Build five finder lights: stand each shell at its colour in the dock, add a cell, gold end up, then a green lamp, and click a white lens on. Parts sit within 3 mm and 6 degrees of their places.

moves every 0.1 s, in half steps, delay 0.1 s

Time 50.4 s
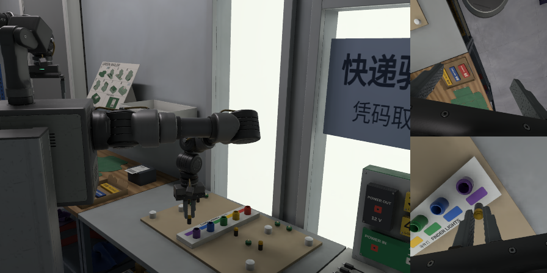C515 R486662555500600500404500472015e530567525 L350555584500600500402500482110e316478519

R531488466
R516494481499500498500
R505498493e502502487
hold
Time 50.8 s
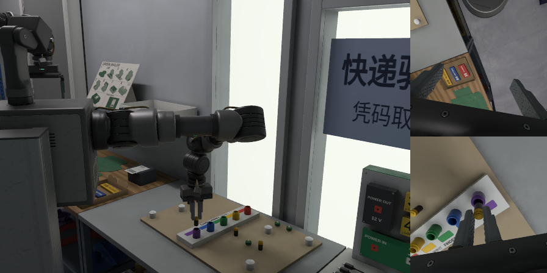C515 R492660548500600500404500472015e532562514 L350555584500600500402500482110e316478519

hold
R500510500
R502520499
R501522502
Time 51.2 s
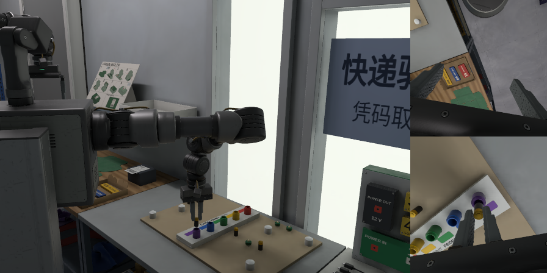C515 R492661548500600500404500472015e532563514 L350555584500600500402500482110e316479519

R501522502
R500522500
R500522500
R499524498
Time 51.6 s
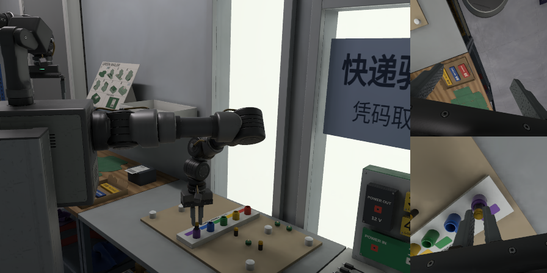C515 R492667548500600500404500472015e532564516 L350555584500600500402500482110e316479519

R499522498
R500514500
hold
hold
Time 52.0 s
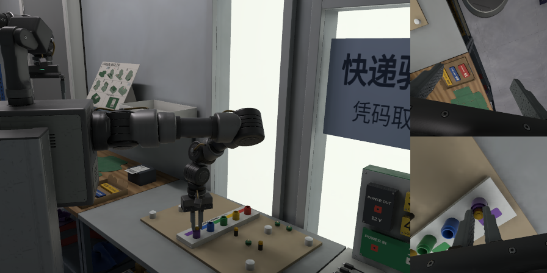C515 R492671548500600500404500472015e532566518 L350555584500600500402500482110e316479519

hold
hold
R500498500500500500510
hold
hold
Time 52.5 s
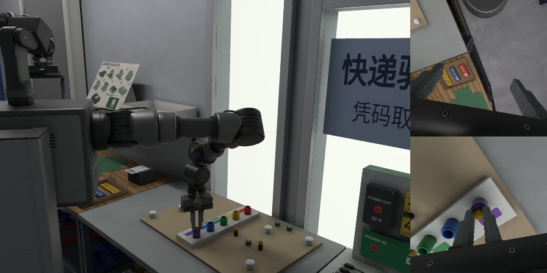C515 R492670548500600500404500472018e532566518 L350555584500600500402500482110e316479519

hold
R502498499
R513492497
R530484492
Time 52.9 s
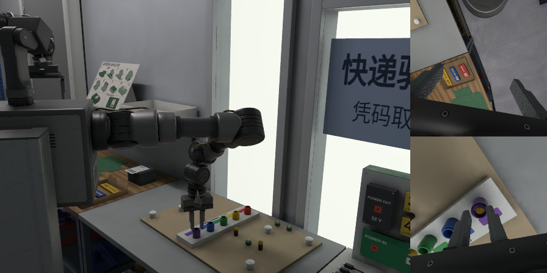C515 R492670548500600500404500472025e532565518 L350555584500600500402500482110e316479519

R559490486
R582500480500500500505e507476434
R596506476e504480431
R598508477e500480445
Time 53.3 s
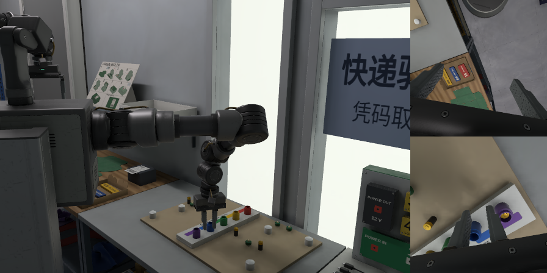C515 R506669545500600499404500472029e533561508 L350555584500600500402500482110e316478519

R598508477e499482456
R597506478
R595506479
R594508478
